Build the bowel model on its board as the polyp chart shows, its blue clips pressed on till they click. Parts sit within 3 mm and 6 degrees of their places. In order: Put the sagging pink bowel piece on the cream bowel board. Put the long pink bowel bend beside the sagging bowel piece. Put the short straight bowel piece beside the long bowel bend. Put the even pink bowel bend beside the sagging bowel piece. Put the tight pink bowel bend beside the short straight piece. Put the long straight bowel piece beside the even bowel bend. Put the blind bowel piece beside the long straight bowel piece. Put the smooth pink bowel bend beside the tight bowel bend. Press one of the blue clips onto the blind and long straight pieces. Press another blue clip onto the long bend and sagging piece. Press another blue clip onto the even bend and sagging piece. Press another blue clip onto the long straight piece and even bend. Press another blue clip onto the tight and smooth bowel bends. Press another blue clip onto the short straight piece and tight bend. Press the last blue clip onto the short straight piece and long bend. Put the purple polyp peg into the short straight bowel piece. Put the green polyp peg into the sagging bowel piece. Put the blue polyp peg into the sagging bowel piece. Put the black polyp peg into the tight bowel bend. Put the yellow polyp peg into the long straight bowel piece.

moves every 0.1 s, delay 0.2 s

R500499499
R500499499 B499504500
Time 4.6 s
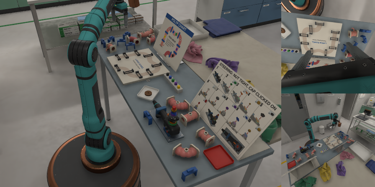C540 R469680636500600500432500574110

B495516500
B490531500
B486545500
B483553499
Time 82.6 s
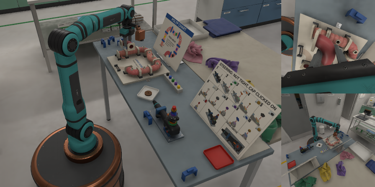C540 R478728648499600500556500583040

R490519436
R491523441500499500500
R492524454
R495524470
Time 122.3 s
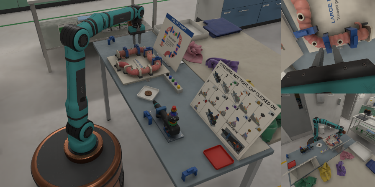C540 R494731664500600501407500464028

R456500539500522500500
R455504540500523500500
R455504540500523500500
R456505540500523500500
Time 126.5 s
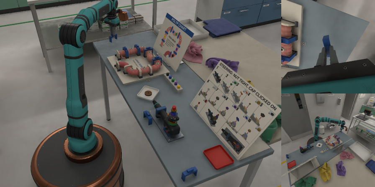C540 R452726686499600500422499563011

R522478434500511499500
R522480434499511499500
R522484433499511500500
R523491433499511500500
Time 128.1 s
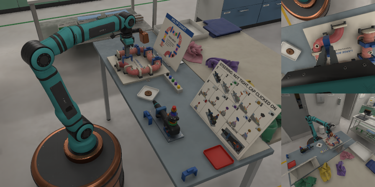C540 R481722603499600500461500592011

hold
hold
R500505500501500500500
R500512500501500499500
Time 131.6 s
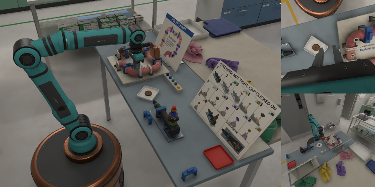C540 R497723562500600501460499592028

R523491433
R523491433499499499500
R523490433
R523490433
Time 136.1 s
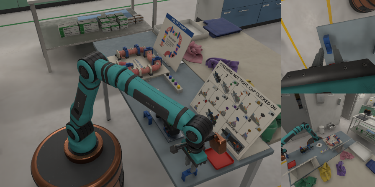C540 R554740408500600500456500590028

hold
hold
hold
R498498500
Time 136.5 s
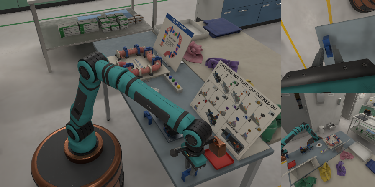C540 R554744408500600500456500590028

hold
hold
R499499500500500500472
hold
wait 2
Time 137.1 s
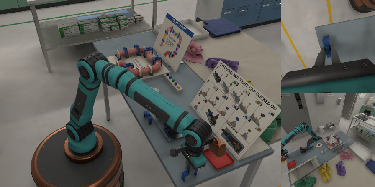C540 R554744408500600500456500590012

R499492500
R498482500
R493471507499496500500
R484464518500490500500
R475464531500484500500
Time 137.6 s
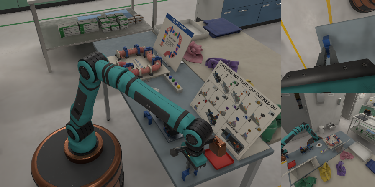C540 R554742408500600500456499590011

R468468541500480500500
R465474549500477500500
R465476553500476500500
R467478556501476500500
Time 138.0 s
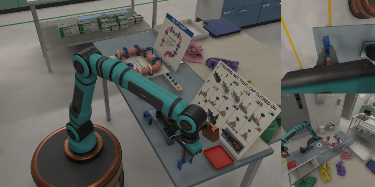C540 R547731417500600500443500582011

R469479558501477500500
R471483561501477500500
R472487563501477500500
R474491565501478500500
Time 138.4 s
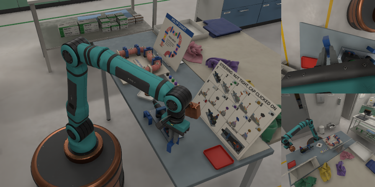C540 R536724435500600499422500562011

R476493566501479501500
R478495567501479501500
R479496568501480500500
R481497568501481500500
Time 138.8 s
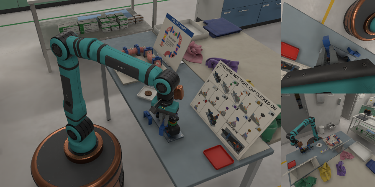C540 R527720457500600499408500540011

R483498568501482500500
R485498569501482500500
R486499569501483500500
R486499569501484500500
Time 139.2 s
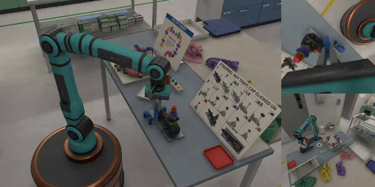C540 R520720480500600499401500517011

R487499569501485500500
R488500569501486500500
R488500570501487500500
R488500570501488500500
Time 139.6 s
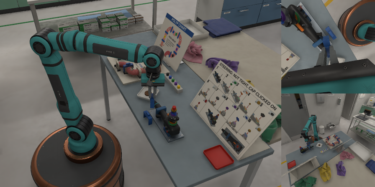C540 R515720506500600499400499495011

R489499570501489500500
R489499570501490500500
R489500570501490500500
R488500570502491500500
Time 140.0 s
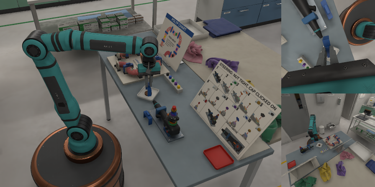C540 R512720527500600499402499483011

R488500569502492500500
R488499569502493500500
R488499569501493500500
R487500570501494500500
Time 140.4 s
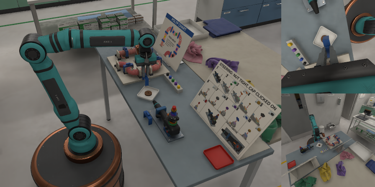C540 R508720551500600499404499472011

R486500570501495500500
R485500567501496500500
R485501562
R487505549501498501500
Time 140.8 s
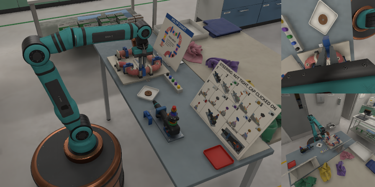C540 R503721574500600499407500464011

R491512533
R496513517
hold
R499503502
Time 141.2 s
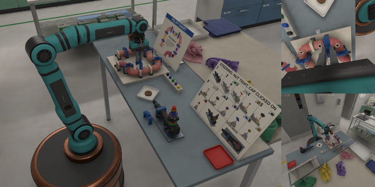C540 R499722592500600499408499462011

R499500500
hold
hold
hold
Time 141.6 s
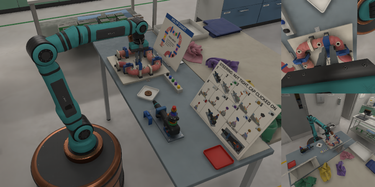C540 R498725594499600500408499462011

hold
R500499499
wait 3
R500504499
R500510498500499500500
R500518498
R499522499
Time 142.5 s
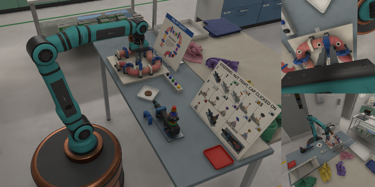C540 R499725594499600500408499462011

R499523500
R499522500
R499518499
R499514499
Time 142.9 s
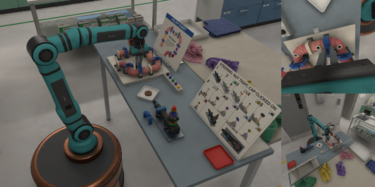C540 R499732593499600499408499461011

R499511499
R499510499
R499504499
R499497499
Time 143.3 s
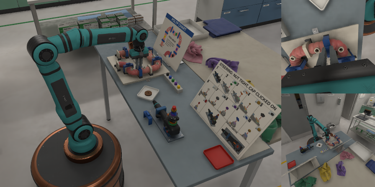C540 R499737593500600500408500461011

R499495499
hold
hold
hold
R499495499500500500517
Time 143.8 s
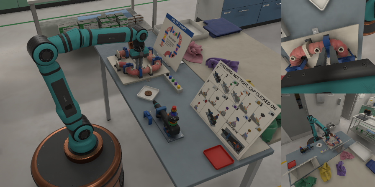C540 R499737593500600500408500461011

hold
hold
hold
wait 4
R500494499
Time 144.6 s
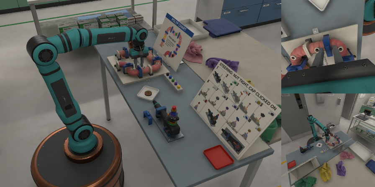C540 R499735593500600500408500461028

R500484498
R501478487
R502478471
R504485453
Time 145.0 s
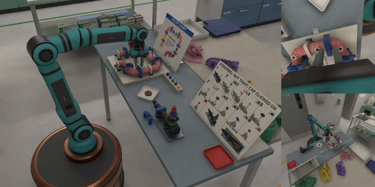C540 R499733593499600500408499461028

R506493441
R507500436500499500500
R506503434
R506504433499499500500
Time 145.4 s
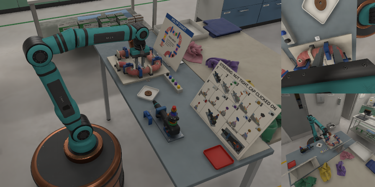C540 R501728580499600500408500461028

R506504433
R507505432
R507504433499499500500
R507504432
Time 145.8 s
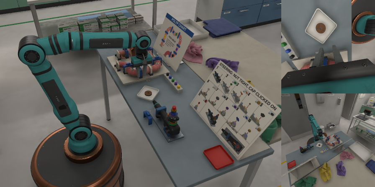C540 R503730555499600501408500460028

R506504433
R506505432
R506505433
R507504433499499499500
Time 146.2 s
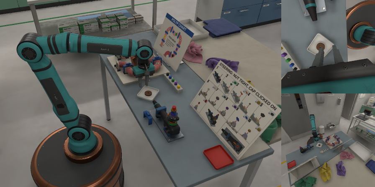C540 R506731536499600501409500459028

R507504433
R507504435
R506505440
R504507452
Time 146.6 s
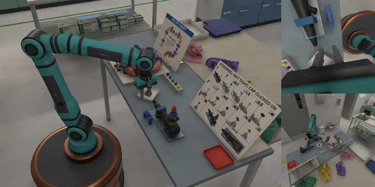C540 R509733513500600501409500458028

R502511468
R501512483
R500508493499499500500
hold
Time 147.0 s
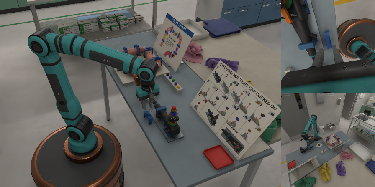C540 R511735496500600501409500458028

hold
hold
R499507500
R500513500
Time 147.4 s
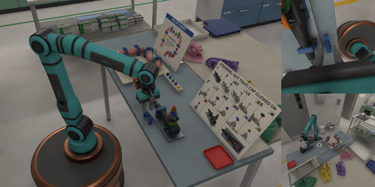C540 R511737494500600500410500457028

R500518500
R500516500
R499511500
hold
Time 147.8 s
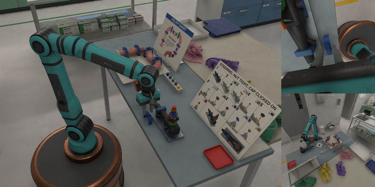C540 R511742494500600500410500457028

hold
hold
R499498500500500500472
hold
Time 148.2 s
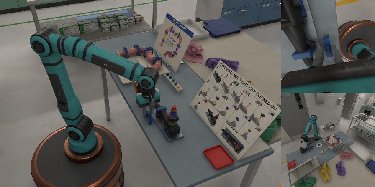C540 R511744494500600500410500457028

hold
hold
R498497500
R499489500
R499478502
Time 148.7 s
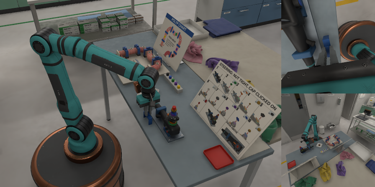C540 R511744494500600500410500457011

R500467513
R500462526500501500500
R501462542
R501466552
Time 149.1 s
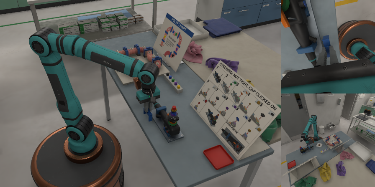C540 R511737496500600500410500457011

R502472560
R502478563
R503485565501501500500
R502491566
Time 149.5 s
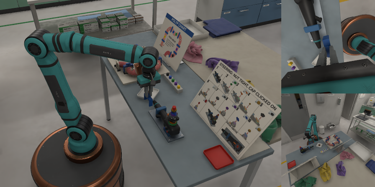C540 R512725517500600499409499458011

R502495567
R502496567
R503496567
R503496567501501500500
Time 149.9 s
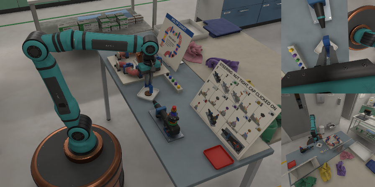C540 R513723536499600499409499459011

R503497568
R503497568
R503497567
R503497567
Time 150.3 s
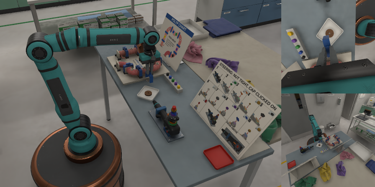C540 R514722559499600499408499460011

R503498567501501500500
R503498567
R503500563
R502503555
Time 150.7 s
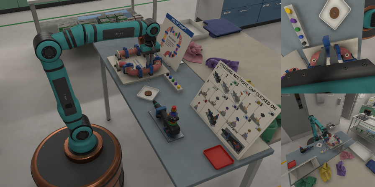C540 R515721582499600499408499460011

R501509538
R500513522
R500512509
hold
